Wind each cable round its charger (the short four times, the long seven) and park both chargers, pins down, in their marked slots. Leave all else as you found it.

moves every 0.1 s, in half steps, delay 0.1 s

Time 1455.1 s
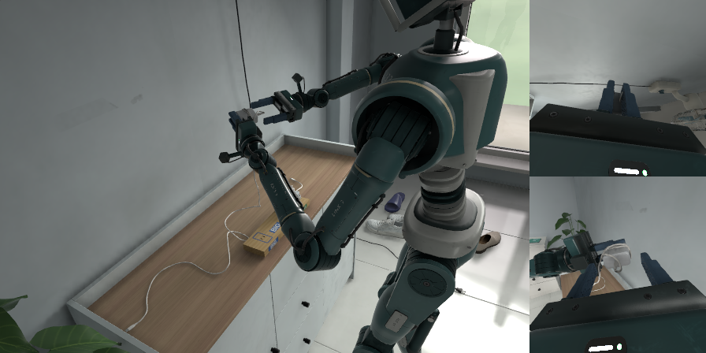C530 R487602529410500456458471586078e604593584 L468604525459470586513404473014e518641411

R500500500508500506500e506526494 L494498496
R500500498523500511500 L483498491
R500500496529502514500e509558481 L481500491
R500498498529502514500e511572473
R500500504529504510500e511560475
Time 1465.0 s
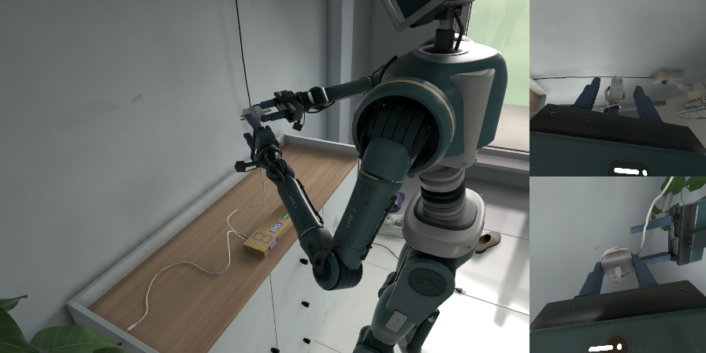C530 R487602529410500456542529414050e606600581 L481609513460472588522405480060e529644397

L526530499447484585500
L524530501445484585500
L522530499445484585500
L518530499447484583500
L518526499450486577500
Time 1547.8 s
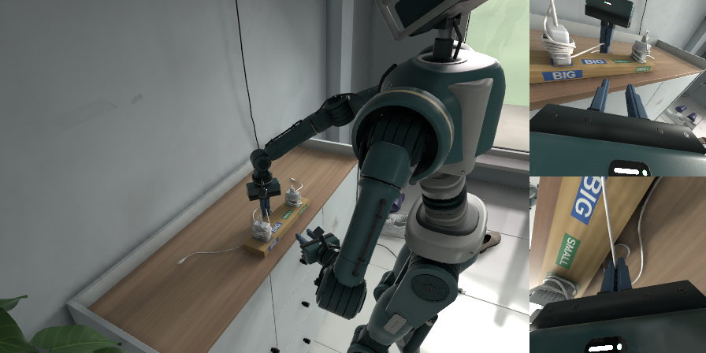C530 R486697526500600500402500478007e552609537 L517695491458517589591500542030e527643382

R500490494500500500500
R500480498500500500514
R500464502
R502446502500500498510
R500422502
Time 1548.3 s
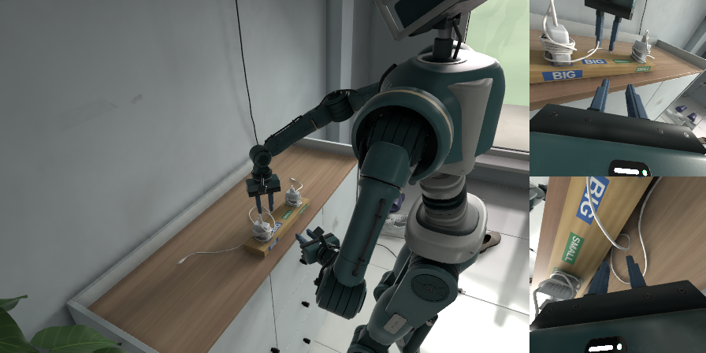C530 R486691526500600500402500478035e553606540 L517695491458517589591500542030e527643382

R500408500498500500511e504442544
R500404502e504438540
R500414502e501448526
R500448500
hold
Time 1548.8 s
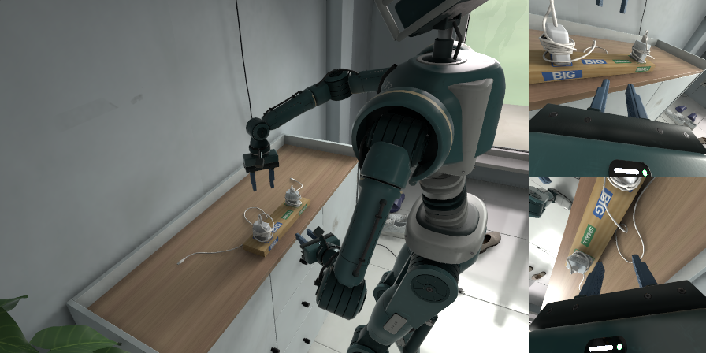C530 R486667526499600500402499478050e554591551 L517695491458517589591500542030e527643382

hold
R500500500
R502496498500500500510
R514482495
R530464492
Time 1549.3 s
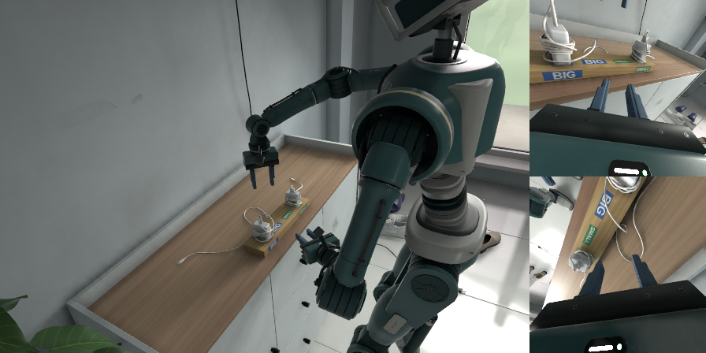C530 R486666525500600500403500478055e554591551 L517695491458517589591500543030e527643382

R547444489500500502500
R561434485500500504510
R573438480503500512500
R579452475501500522500e555458559
R585462473502500528500
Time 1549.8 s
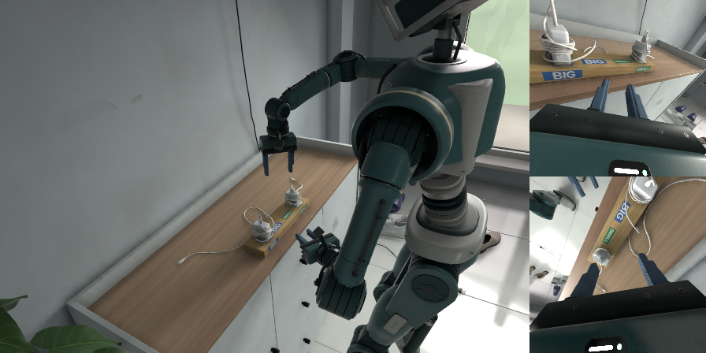C530 R501651521492600501403493478070e562582564 L517695491458517589591500542030e527643382

R587468473502500530500
R577474476502500528500
R567478478501500524500
R551484483501500518500
R535488488501500514500e517492509
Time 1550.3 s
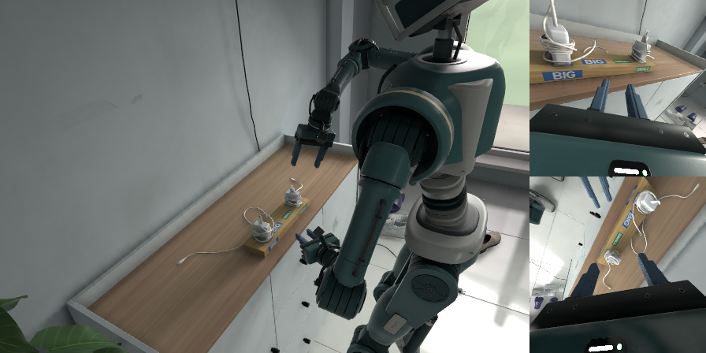C530 R522643515467594503408468477070e577576576 L517695491458517589591500542030e526643382

R518496493e506494504
hold
hold
hold
hold
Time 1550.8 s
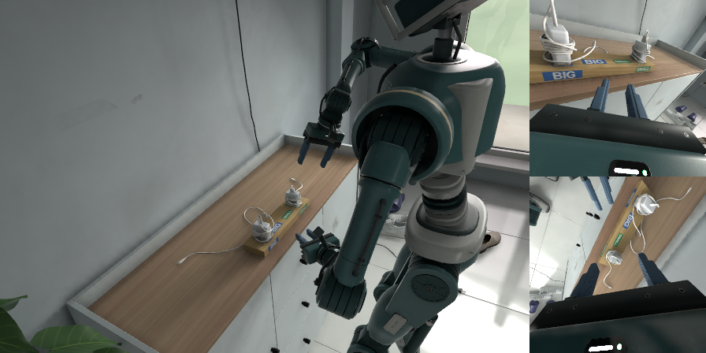C530 R525643514463593503409464477070e579575577 L517695491458517589591500542030e527643382

hold
hold
hold
hold
hold
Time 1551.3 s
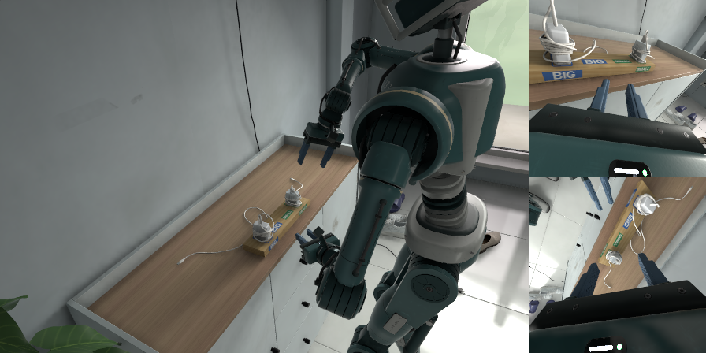C530 R525643514463593503409464477070e579575577 L517695491458517589591500543030e527643382

hold
hold
hold
hold
hold
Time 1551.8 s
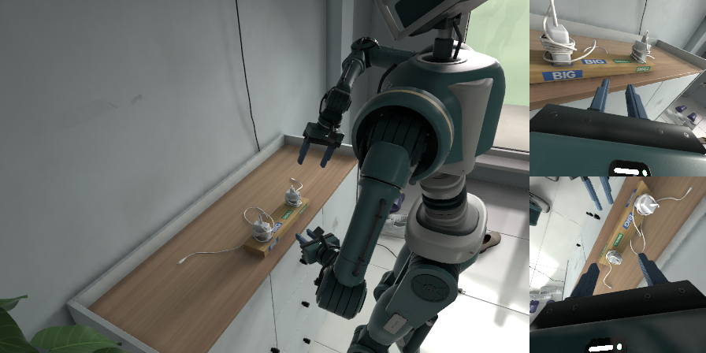C530 R525643514463593503409464477070e579575577 L517695491458517589591500543030e527643382

done
